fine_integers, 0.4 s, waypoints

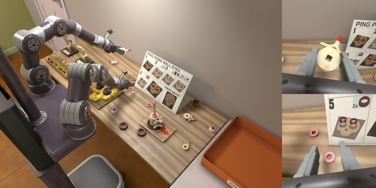R 580 92 77, 79 14 -60, 18 -98 0, 46. L 627 214 279, 76 -17 -63, -22 -98 1, 49. Base. Camera -108 -793 1093, 47 52 -71, 71 -70 -5
57990,9174,7724,-27325,-2481,-13637,4563,62686,21387,27901,27356,-2983,12973,4872,0,0,0

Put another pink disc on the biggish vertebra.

59065,10135,1538,-27325,-2484,-13640,4563,62671,21310,27976,27351,-2983,12983,4436,5,5,2
